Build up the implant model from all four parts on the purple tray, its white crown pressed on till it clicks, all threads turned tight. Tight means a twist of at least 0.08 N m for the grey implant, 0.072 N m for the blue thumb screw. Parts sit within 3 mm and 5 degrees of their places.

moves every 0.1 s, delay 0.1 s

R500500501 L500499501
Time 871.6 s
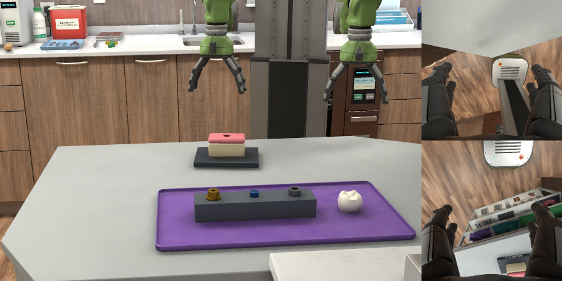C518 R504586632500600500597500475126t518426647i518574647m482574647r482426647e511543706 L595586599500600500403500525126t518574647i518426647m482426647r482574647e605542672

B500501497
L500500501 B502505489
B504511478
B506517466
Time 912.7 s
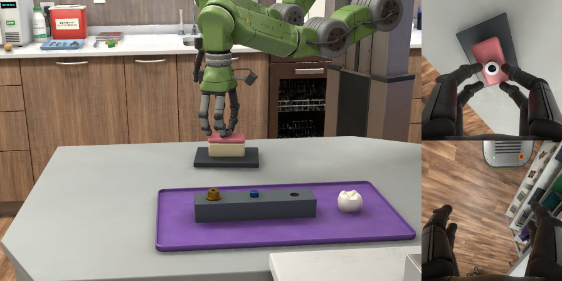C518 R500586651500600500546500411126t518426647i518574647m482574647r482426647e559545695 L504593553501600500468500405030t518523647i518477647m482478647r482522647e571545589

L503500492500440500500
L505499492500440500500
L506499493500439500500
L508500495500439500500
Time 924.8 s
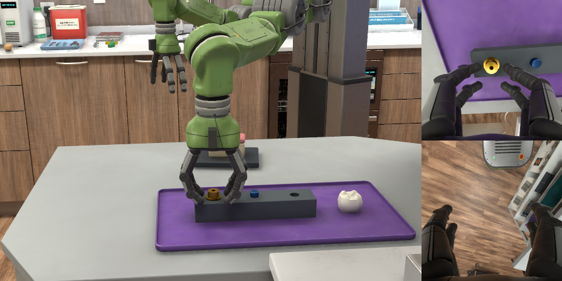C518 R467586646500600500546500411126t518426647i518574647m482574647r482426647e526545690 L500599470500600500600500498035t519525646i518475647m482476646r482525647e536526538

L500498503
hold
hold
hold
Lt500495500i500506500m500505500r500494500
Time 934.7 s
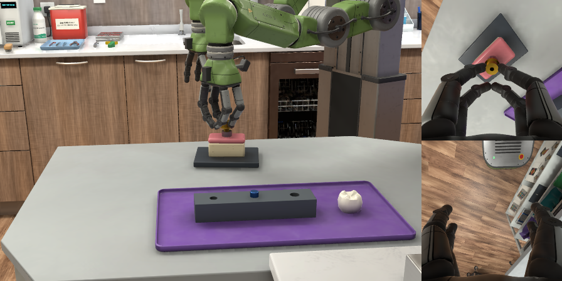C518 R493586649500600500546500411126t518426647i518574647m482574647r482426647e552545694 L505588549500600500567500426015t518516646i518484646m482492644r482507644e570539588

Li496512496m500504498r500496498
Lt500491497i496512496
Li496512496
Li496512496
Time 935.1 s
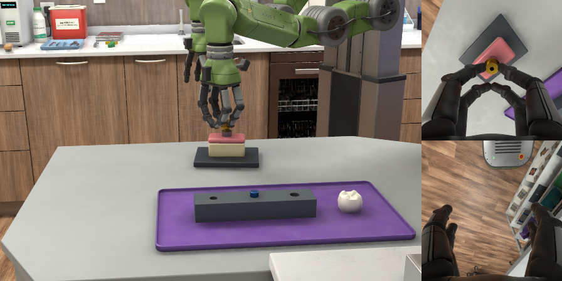C518 R493586649500600500546500411126t518426647i518574647m482574647r482426647e552545694 L505588549500600500567500426015t519515646i518484647m482493643r482506643e570539588

Li496512496m500503499
Lt500494497i496509497m500500501r500501500
L501501500i496509497m500501500
Li496509497m500501500
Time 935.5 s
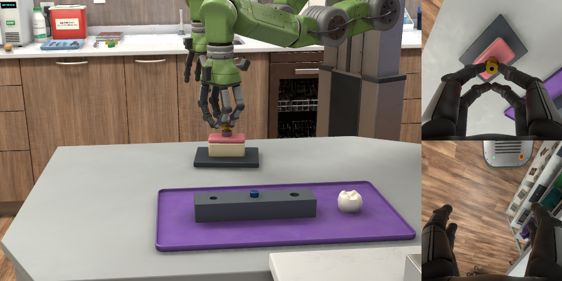C518 R493586649500600500546500411126t518426647i518574647m482574647r482426647e552545694 L505588549500600500567500426015t519515646i518484647m482492644r482507644e570539588

L501501500i496509497r500499500
Lt500492497i496511496m500502498r500497498
Lt500491497i496513496m500504498r500495498
L502500501t500489496i496515494m500506497r500493497
Lt500488495i496517493m500508496r500492496
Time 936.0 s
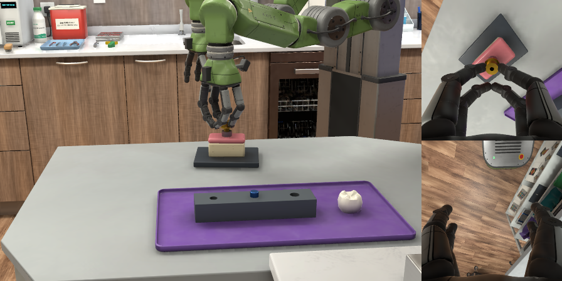C518 R493586649500600500546500411126t518426647i518574647m482574647r482426647e552545694 L505588549500600500567500426015t519515646i518485647m482493643r482506643e570539588

L501500500t500487495i496519492m500509496r500491496
L501498499i497519492
L501498499t500489496i496516494m500506498r500494498
L500500500t500494498i496509497m500501500r500499500
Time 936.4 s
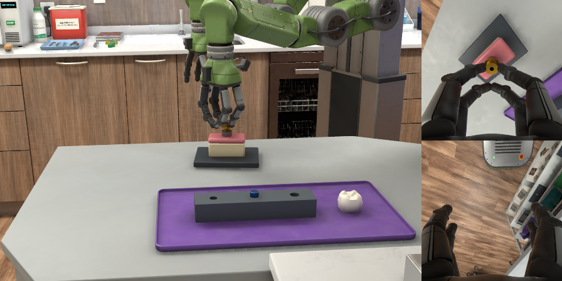C518 R493586649500600500546500411126t518426647i518574647m482574647r482426647e552545694 L505588549500600500567500426014t519515646i518485646m482494643r482505643e570539588

L500502501i496508497m500499500r500501500
Li496509497
L501502500i497510496m500501499r500499499
Lt500492497i497512496m500504499r500496499
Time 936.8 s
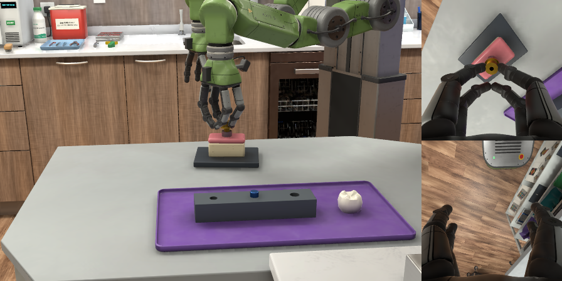C518 R493586649500600500546500411126t518426647i518574647m482574647r482426647e552545694 L505588549500600500567500426015t519515646i518484647m482492644r482507643e570539588

L501503500t500491497i497515495m500506498r500494498
Lt499489496i497517494m500507497r500493497
L501502500i497519493m500509496r500492496
L501501500t499487495i497521491m500510495r500490495
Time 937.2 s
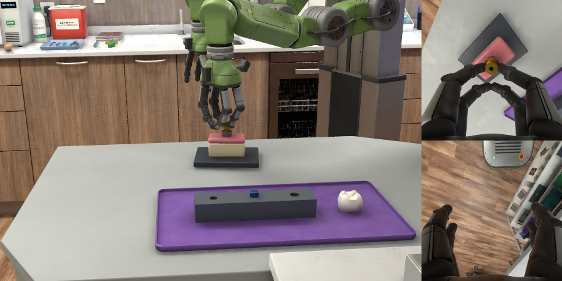C518 R493586649500600500546500411126t518426647i518574647m482574647r482426647e552545694 L505589549500600500567500426015t519514646i518484647m482493643r482506643e569539588

L501501500500500499500i497521491
L500501501501500498500i497520491
L500501500i497520491
L501500500i497520491
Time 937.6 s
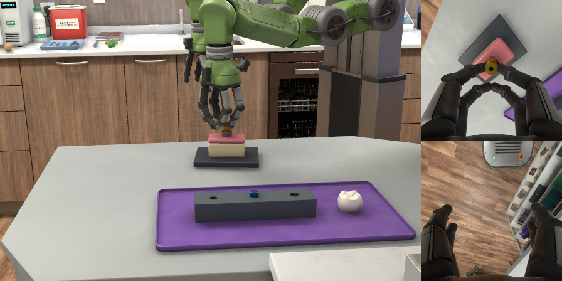C518 R493586649500600500546500411126t518426647i518574647m482574647r482426647e552545694 L505589549502600501567499426014t519514646i518484647m482494643r482505643e569538588

L502499501i497520492
Li497520491
L502498500i497520491
L501498499i497520491
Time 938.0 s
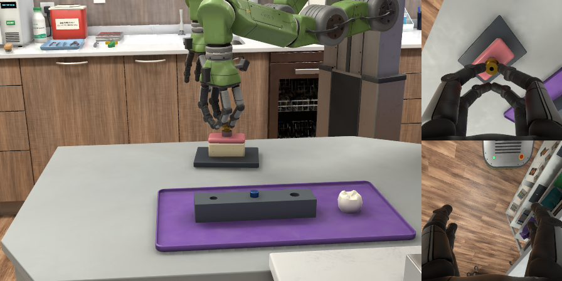C518 R493586649500600500546500411126t518426647i518574647m482574647r482426647e552545694 L505588549502600501567499426014t518515646i518485646m482494643r482505643e569538588

L500500499i497520492
L500502500i497520492
Lt500491496i497514495m500504498r500496498
L501502501t500490496i497515495m500505498r500495498
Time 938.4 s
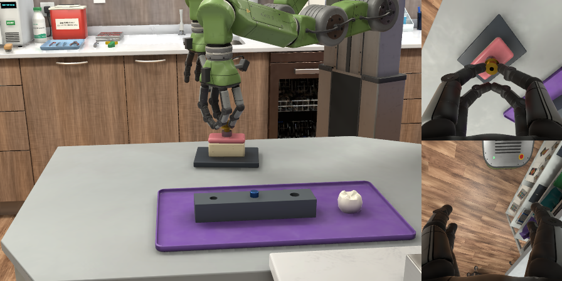C518 R493586649500600500546500411126t518426647i518574647m482574647r482426647e552545694 L505588548502600501567500426014t518515646i518485646m482494643r482505643e569538588

Lt500489496i497517494m500507497r500493497
L500500501t500488495i497519492m500509496r500491496
L499500501t500487494i497520491m500510495r500490495
Li497520491
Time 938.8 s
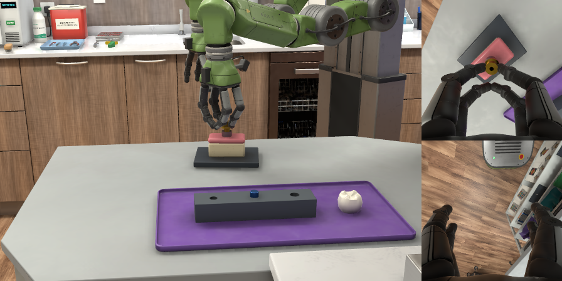C518 R493586649500600500546500411126t518426647i518574647m482574647r482426647e552545694 L505588548502600501567499426014t519515646i518484647m482493643r482505643e568538588

L500499502i497520492
L501499503i497519492
L501498503t500489496i497516494m500507497r500493497
L502497502t500493498i496511497m500501500r500499500
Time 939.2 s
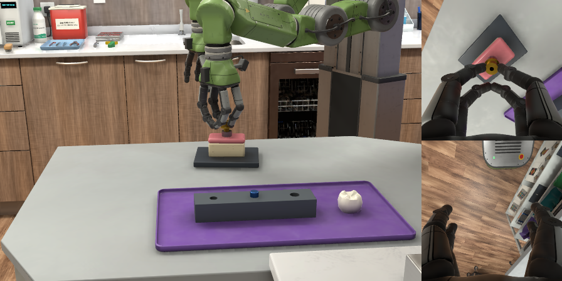C518 R493586649500600500546500411126t518426647i518574647m482574647r482426647e552545694 L505588549502600501567500426014t519515646i518485646m482494643r482505643e568538588

L502498502t500494498i496509497m500499500r500501500
L501500501i496509497
L501501500i496509497
L501502500i496509497
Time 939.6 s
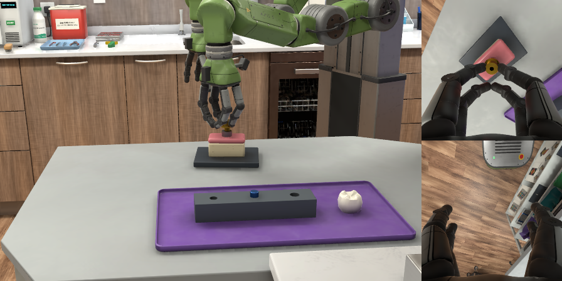C518 R493586649500600500546500411126t518426647i518574647m482574647r482426647e552545694 L505588549502600501567500426015t519515646i518484647m482492644r482507643e569538588

L501503501i496509497
Li496510496m500502499r500498499
L501502499t500491497i496512496m500504499r500496499
L502500499t500490496i496514495m500506498r500495498
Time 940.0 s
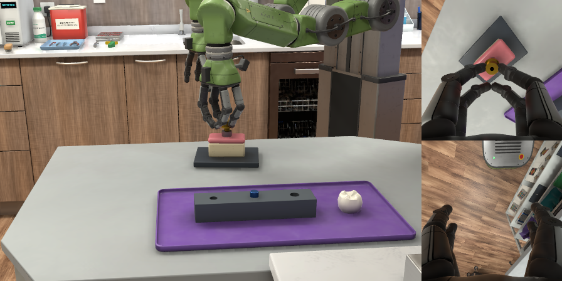C518 R493586649500600500546500411126t518426647i518574647m482574647r482426647e552545694 L505588549502600501567500426015t519516646i518485647m482492643r482507643e569538588

L503500499t500488495i496516494m500507497r500493497
Lt500488495i496518493m500509496r500492496
L502499499t500487494i497520492m500510495r500490495
L502498499i497520491
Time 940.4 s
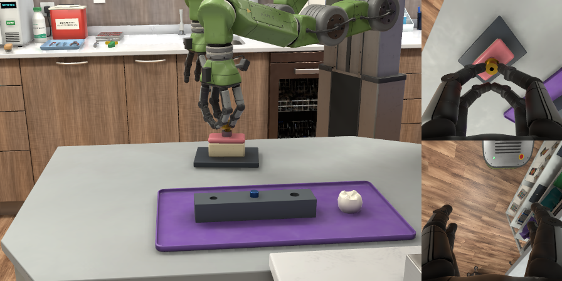C518 R493586649500600500546500411126t518426647i518574647m482574647r482426647e552545694 L505588549502600501567500426014t519515646i518485646m482494643r482506643e569538588

Lt500489495i496517493m500507497r500493497
L501498499t500493498i496511497m500501500r500499500
Lt500495498i496509497m500499500r500501500
L500500500i496509497
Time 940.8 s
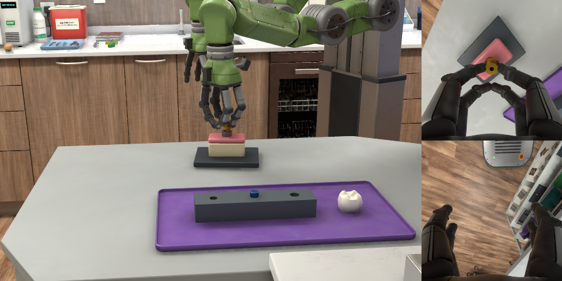C518 R493586649500600500546500411126t518426647i518574647m482574647r482426647e552545694 L506588548502600501567500426015t519515646i518484647m482493643r482506643e569538588

L500501501t500494498i496509497
L500502501i496509497r500499500
L501502501i496509497
L501502501i496509497
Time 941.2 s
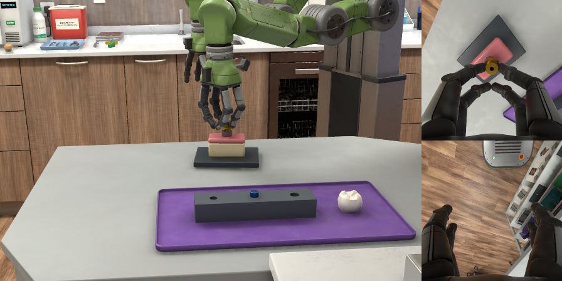C518 R493586649500600500546500411126t518426647i518574647m482574647r482426647e552545694 L505588548502600501567500426015t519515646i518484647m482492643r482507643e569538588

Lt500492497i496511496m500503499r500497499
L500501501t500491496i496513495m500505498r500495498
L499500500t500489496i497515494m500507498r500494497
Lt500488495i497517493m500508497r500492496
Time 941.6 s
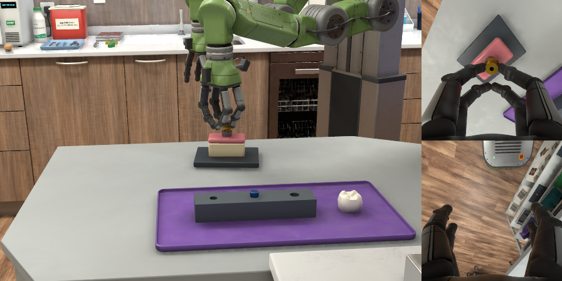C518 R493586649500600500546500411126t518426647i518574647m482574647r482426647e552545694 L505588548502600501567499426015t519515646i518484647m482493643r482506643e569538588

L499499501t500487495i497519492m500509496r500491496
Li497520491m500510495r500490495
Li497520491
L500498502t500491496i497514494m500504498r500496498
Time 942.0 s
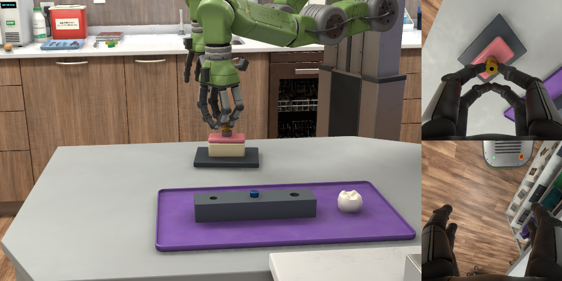C518 R493586649500600500546500411126t518426647i518574647m482574647r482426647e552545694 L505588548502600501567500426014t519515646i518485646m482494643r482505643e568538587

Lt500494498i497508497m500499500r500501500
L500500502i497508497
L500502501i497509497
L501502501i497509497r500499500
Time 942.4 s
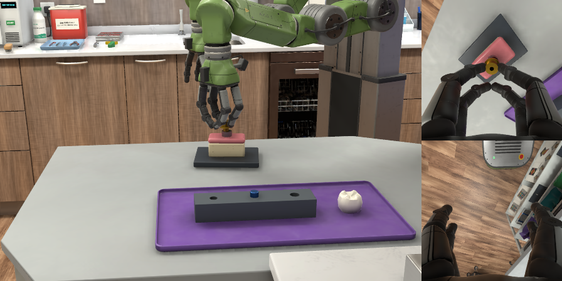C518 R493586649500600500546500411126t518426647i518574647m482574647r482426647e552545694 L504588549502600501567500426015t519515646i518484647m482492643r482507643e568538588

L501502500i497509497
Lt499492497i497511496m500503499r500497499
L502501500t499491496i497513495m500505498r500495498
L502500500t500490495i497515494m500506497r500493497
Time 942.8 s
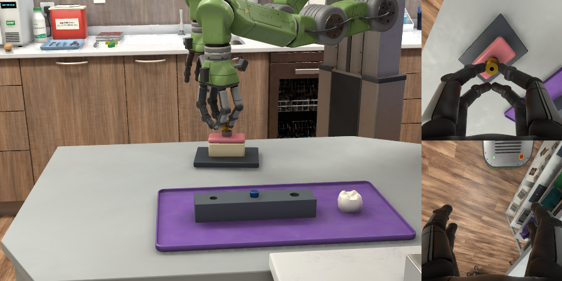C518 R493586649500600500546500411126t518426647i518574647m482574647r482426647e552545694 L504588549502600501567500426015t519515646i518484646m482493643r482506643e568538587

L501500501t500488495i497517493m500508496r500492496
L501499501t500487495i497519493m500509496r500491496
L502498502i497520492m500510496r500490495
L502499502t500489496i497517493m500507497r500493497
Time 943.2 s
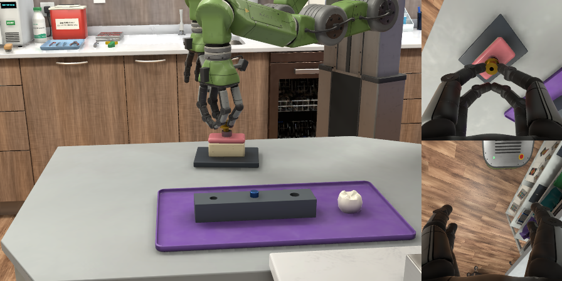C518 R493586649500600500546500411126t518426647i518574647m482574647r482426647e552545694 L504588549502600501567500426014t519515646i518484647m482494643r482505643e568538588

L501501502t500493498i497511496m500501500r500499500
Lt500494498i497509497m500499500r500501500
L501502501i497508497
L500502500t500492497i497510497m500502499r500498499
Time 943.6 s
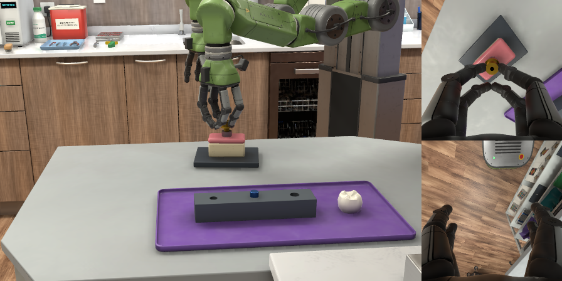C518 R493586649500600500546500411126t518426647i518574647m482574647r482426647e552545694 L505588549502600501567500426015t519516646i518485646m482492643r482507644e569538588

L500501500t500490496i497512495m500505498r500495498
L502500501t500489496i497514495m500506498r500493498
L502500502t500488495i497516494m500508497r500492497
L502499502t500487495i497518493m500509496r500491496
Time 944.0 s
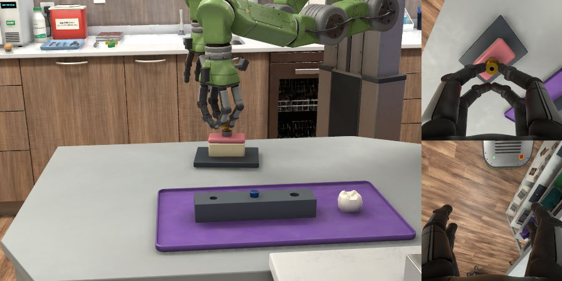C518 R493586649500600500546500411126t518426647i518574647m482574647r482426647e552545694 L505588549502600501567500426014t519515646i518485646m482493643r482506643e568538588

L503498501t500486494i497519492m500510495r500490495
L502499500i497519492
L502498500i497520492
L502498500t500491496i497514495m500504498r500496498
